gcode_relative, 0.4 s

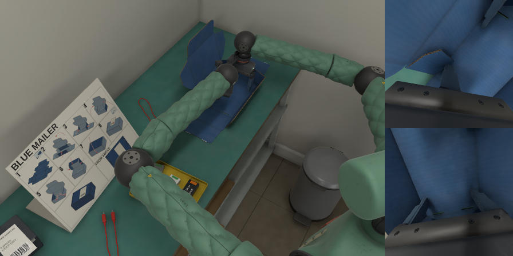R 846 -352 16, -3 9 -99, 94 34 0, 100. L 845 -206 29, 43 -10 -90, -65 -72 -24, 0. Base. Camera 35 543 1127, 50 -40 -77, -62 -79 1

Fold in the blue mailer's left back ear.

T2 G91 G1 X-4.3 Y3.7 Z0.2 A0.0 B0.3 C-0.5 S0.0
